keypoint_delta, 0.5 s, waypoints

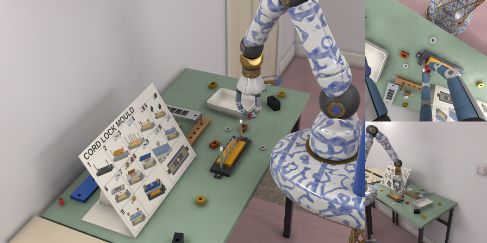R 174 1068 1562, 0 100 1, -50 0 -87, 81, tips 0 -118 122, 13 7 150, -12 6 148. Base. Camera 1209, -3 57 82, 100 5 0

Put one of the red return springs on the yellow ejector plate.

R461540489488500488510498511t500500500i494499498m505499498 B500500500
